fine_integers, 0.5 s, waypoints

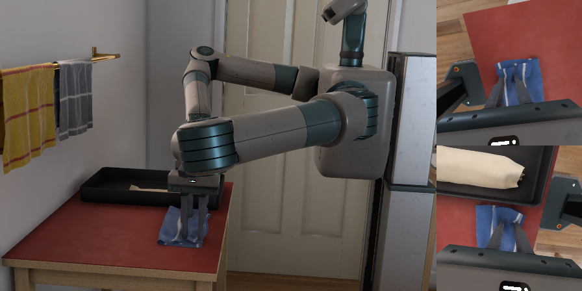R 464 63 15, 0 0 -100, -100 1 0, 29. L 454 213 15, 0 0 -100, 100 0 0, 29. Base. Camera 275 1408 539, 10 -97 -23, -99 -11 3
46412,6298,1471,-22132,22248,-23,2898,45380,21307,1532,22194,22214,69,2925,0,0,0

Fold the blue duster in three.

47004,6278,1177,-22146,22265,-3,2030,45916,21338,1269,22192,22213,40,2051,2,-6,-1
